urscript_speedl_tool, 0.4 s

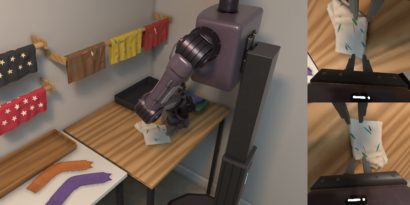R 90 968 1309, -30 93 -20, -92 -34 -19, 22. L 114 968 1196, -36 93 6, 92 34 20, 22. Base. Camera 1822, 1 54 84, 100 -3 0

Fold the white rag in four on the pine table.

speedl(in_tool([-0.009, 0.077, -0.023, 0.16, -0.11, 0.43]), a=5) # right
rq_move(204) # right
speedl(in_tool([0.006, -0.065, -0.018, -0.21, -0.06, 0.00]), a=5) # left
rq_move(205) # left
set_base([0.000, 0.000, 0.000])
